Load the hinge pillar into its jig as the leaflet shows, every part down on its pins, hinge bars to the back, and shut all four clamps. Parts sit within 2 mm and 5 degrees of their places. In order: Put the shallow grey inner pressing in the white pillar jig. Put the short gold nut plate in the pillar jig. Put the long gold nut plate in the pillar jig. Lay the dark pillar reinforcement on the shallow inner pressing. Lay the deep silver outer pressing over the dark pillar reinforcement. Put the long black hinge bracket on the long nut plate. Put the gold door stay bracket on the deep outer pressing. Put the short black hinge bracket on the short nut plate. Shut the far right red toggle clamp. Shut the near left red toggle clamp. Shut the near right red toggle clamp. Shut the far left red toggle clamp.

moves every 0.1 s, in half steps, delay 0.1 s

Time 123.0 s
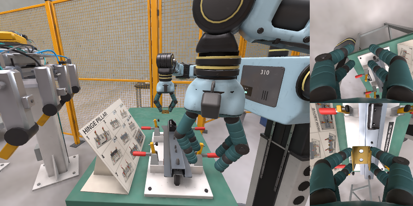C517 R512554418500600500600500494029t518478630i519523631m481522631r481477630e545516485 L522537307500600501409500542026t519522631i519479631m481479631r481521631e590505281

hold
hold
hold
R513502496
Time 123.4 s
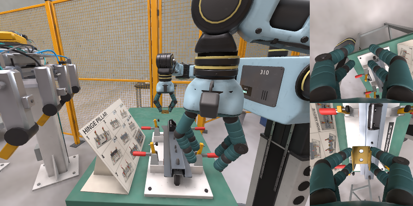C517 R511554418500600500600500494029t518478630i519523631m481522631r481477630e545516485 L522537308500600501409500542026t519522631i519479631m481479631r481521631e590505281

R524508488
R538526479
R547546472
R547574472
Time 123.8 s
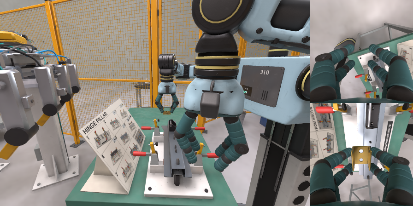C517 R515556416500600500600500494029t518478630i519523631m481522631r481477630e545518484 L522537308500600501409500542026t519522631i519479631m481479631r481521631e590505281

R543592477
R533600483500500500500
R525594490
R516576495
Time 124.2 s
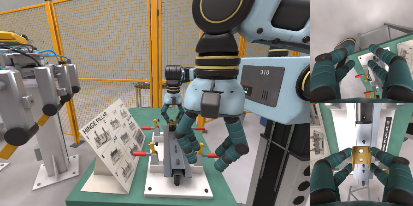C517 R521571412500600500600500494029t518478630i519523631m481522631r481477630e546525484 L522537308500600501409500542026t519522631i519479631m481479631r481521631e590505281

R510556498
R504532500
hold
hold
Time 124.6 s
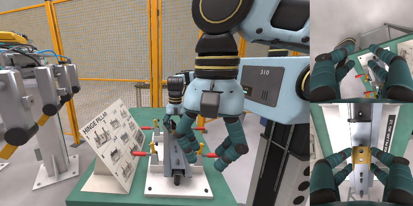C517 R522580411500600500600500494029t518478630i519523631m481522631r481477630e546528484 L522537308500600501409500542026t519522631i519479631m481479631r481521631e590505281

hold
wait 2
R501500503501500498500
R499504502500500496500
R500508500
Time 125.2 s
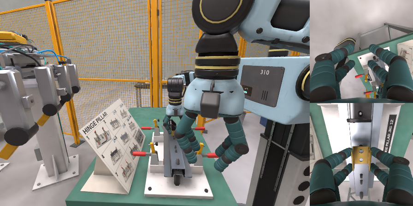C517 R522580412501600501600499494029t518478630i519523631m481522631r481477630e546528484 L522537308500600501409500542026t519522631i519479631m481479631r481521631e590505281

R502510501i500455469
R502512501
R502512501
R501512503
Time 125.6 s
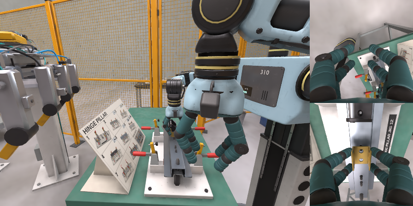C517 R522582411502600500600498494029t518478630i519523631m481522631r481477630e546529484 L522537308500600501409500542026t519522631i519479631m481479631r481521631e590505281

R502512501
R504512502
R504512502
R504512502
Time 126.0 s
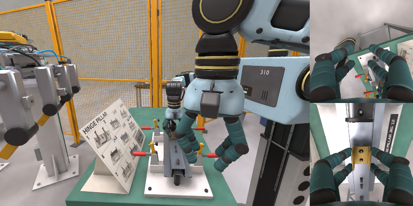C517 R522584411502600500600498494029t518478630i519523631m481522631r481477630e547530483 L522537308500600501409500542026t519522631i519479631m481479631r481521631e590505281

R501512503
R501512503
R502510501
hold
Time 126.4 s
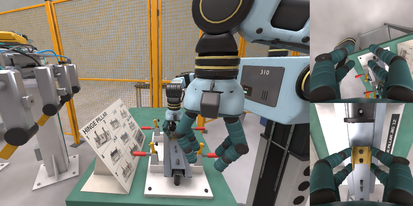C517 R522586411502600500600498494029t518478630i519523631m481522631r481477630e547531483 L522537308500600501409500542026t519522631i519479631m481479631r481521631e590505281

R504504502
hold
hold
R502498501500500500500
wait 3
R502500501t500518494i500469485m500469486r500530486
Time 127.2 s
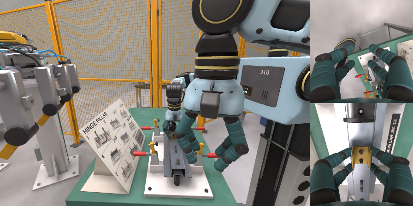C517 R522586411502600500600498494029t518477630i519523631m481523631r481477630e547531484 L522537308500600501409500542026t519522631i519479631m481479631r481521631e590505281

Rt500503499i500494498m500494498r500506498
Rt500498500i500502500m500502500r500498500
Rt500497500i500504500m500504500r500497500
Rt500496500i500504500m500504500r500496500
hold
Ri500503500m500503500r500497500
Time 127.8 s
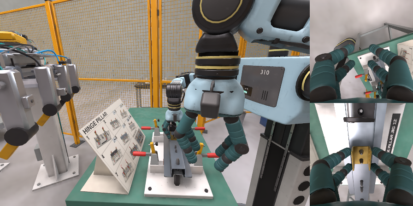C517 R522586411502600500600498494038t518473630i519527631m481527631r481473630e547531483 L522537308500600501409500542026t519522631i519479631m481479631r481521631e590505281

Rt500498500m500503500
R503494504t500498501i500502500r500498500
R504480506501498498500
R507462517501494498500t500490501i500510501m500510501r500490501
R515438537500488500500t500487500i500513500m500513500r500487500
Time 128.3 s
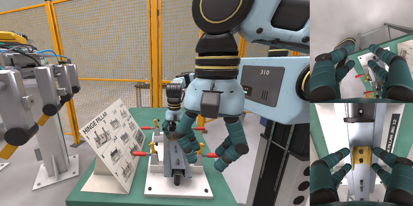C517 R522585412502600500600498494044t518470631i519530631m481530631r481470630e547530484 L522537308500600501409500542026t519522631i519479631m481479631r481521631e590505281

R523422561500480500500r500488500
R534418589500470500500r500493500
R541426610500462500500i500503500
R546440626500458500500m500501500
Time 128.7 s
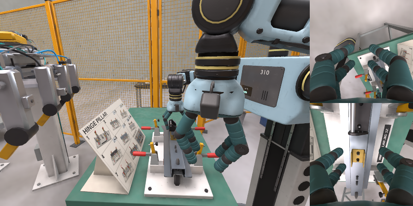C517 R525573421502600500600498506068t518458631i519542631m481542631r481458631e552524495 L522537307500600501409500542026t519522631i519479631m481479631r481521631e590505281

R549454634501454498500
R551468640503454499500
R552482642503452499500
R553492643503452499500
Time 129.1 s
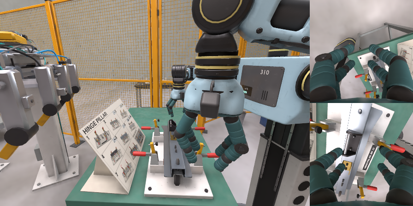C517 R533566442501600500595499530069t518458631i519543631m481542631r481457631e567520513 L522537308500600501409500542026t519522631i519479631m481479631r481521631e590505281

R553502643501452498500
R553510643501452498500
R552518642501452498500
R553524640503452499500
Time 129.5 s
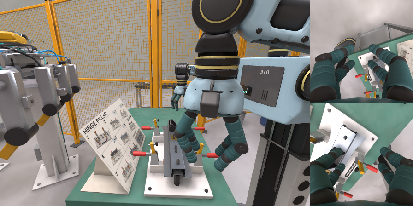C517 R541567467501600500582499557069t518458631i519543631m481542631r481457631e592515525 L522537308500600501409500542026t519522631i519479631m481479631r481521631e590505281

R552532638502452501500
R553540636502454501500e640468501
R551548631502454501500
R550560628500456500500
